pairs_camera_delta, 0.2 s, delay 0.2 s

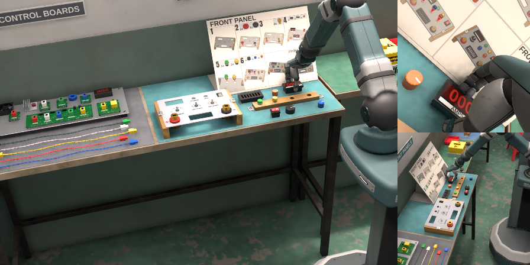R 371 -190 2182, 6 83 55, -23 -53 82, 51, tips 15 14 125, 21 80 125, 4 80 125. Base. Camera 1117, -6 -83 -56

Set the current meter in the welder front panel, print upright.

position x=+0 y=+0 z=+0 rotation rx=+0.1 ry=+0.2 rz=+0.0 grip=-10 thumb thumb_x=+0 thumb_y=+5 thumb_z=+0 index index_x=+0 index_y=-5 index_z=+0 middle middle_x=+0 middle_y=-5 middle_z=+0 | base forward=+0 left=+0 turn_left=+0.0
